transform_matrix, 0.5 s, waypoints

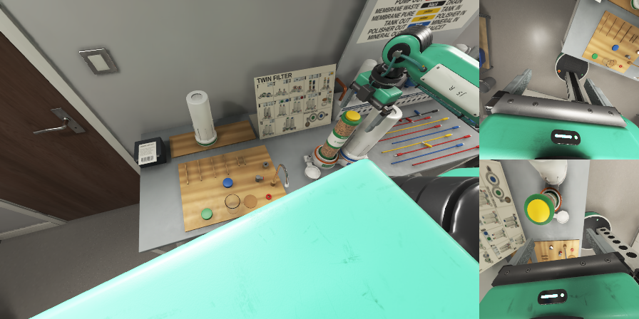R 352 -561 336, 1 0 -100, -100 5 -1, 107. L 403 298 549, 0 0 -100, 0 -100 0, 110. Base. Head -25 57. Camera 116 -31 750, 49 -24 -84, -43 -90 0
right matrix: -0.053 -0.999 0.006 0.352 -0.999 0.053 0.001 -0.561 -0.001 -0.006 -1.000 0.336; gripper: 0.107
left matrix: 1.000 0.001 -0.001 0.403 0.001 -1.000 0.000 0.298 -0.001 0.000 -1.000 0.549; gripper: 0.110
base: 0.000 0.000 0.000
head: -0.444 0.989

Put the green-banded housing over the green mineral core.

right matrix: 0.482 -0.876 0.002 0.407 -0.876 -0.482 0.005 -0.507 -0.004 -0.004 -1.000 0.337
left matrix: 1.000 0.001 -0.001 0.403 0.001 -1.000 0.001 0.298 -0.001 -0.001 -1.000 0.549
head: -0.443 0.988
